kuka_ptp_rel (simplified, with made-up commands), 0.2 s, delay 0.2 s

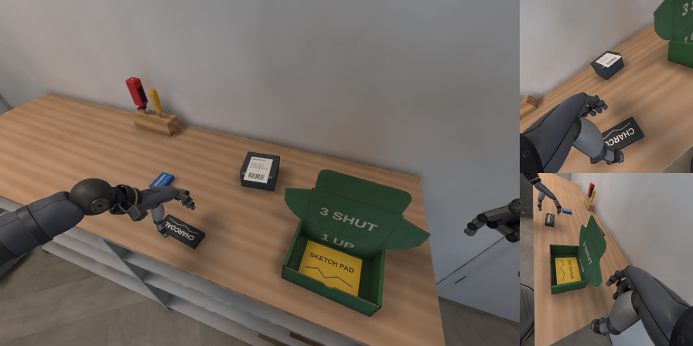R joints 32 107 -35 124 122 -48 -18, 384 -342 253, -10 14 -98, 82 58 0, 48, tips 15 4 124, 15 89 126, 6 44 74, -10 40 66, -21 39 60. L joints -2 71 -14 119 68 -44 15, 446 299 81, -2 -21 -98, -94 33 -5, 84, tips 15 3 125, 21 -96 125, 4 -96 125, -13 -97 121, -28 -97 106. Torso joints 754. Base. Camera 130 15 618, 70 13 -71, 18 -98 0

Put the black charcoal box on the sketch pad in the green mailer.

R: PTP_REL {A1 0.01, A2 0.04, A3 0.01, A4 0.06, A5 -0.01, A6 0.03, A7 0.05}
R: GRIP(47.1)
L: PTP_REL {A1 -0.03, A2 -0.06, A3 0.02, A4 -0.17, A5 -0.10, A6 0.11, A7 0.04}
L: GRIP(83.8)
